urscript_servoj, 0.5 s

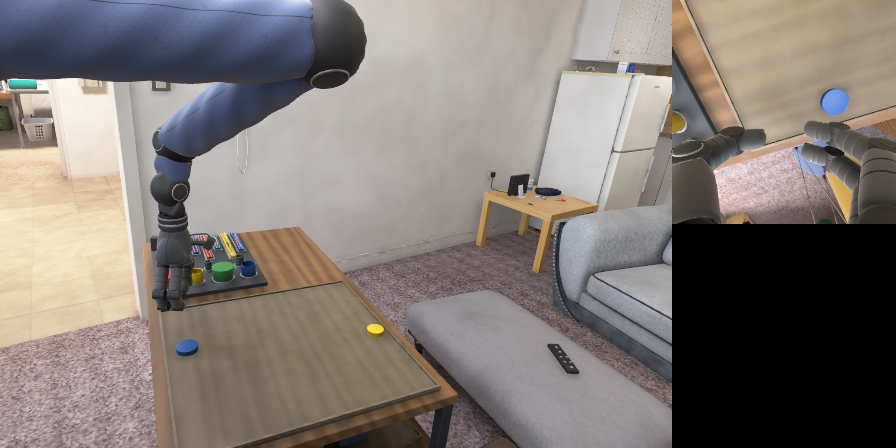R joints 95 41 -123 125 -62 -13 -42, 561 -200 81, 0 1 -100, -85 -52 0, 42, tips 0 -33 160, 15 32 161, -15 32 161. Torso joints 794. Base. Camera -41 -923 616, 82 45 -35, 49 -87 5
servoj([1.6577, 0.7072, -2.1493, 2.1753, -1.0895, -0.2350, -0.7254])
rq_move(184)
set_thumb([0.000, -0.033, 0.160])
set_index([0.015, 0.032, 0.161])
set_middle([-0.015, 0.032, 0.161])
set_torso([0.794])
set_base([0.000, 0.000, 0.0000])

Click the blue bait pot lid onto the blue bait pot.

servoj([1.6173, 0.8780, -2.1845, 2.2429, -1.0803, -0.3184, -1.0682])
rq_move(175)
set_thumb([0.000, -0.036, 0.159])
set_index([0.015, 0.034, 0.161])
set_middle([-0.015, 0.035, 0.161])
set_torso([0.785])
set_base([0.000, 0.000, 0.0001])
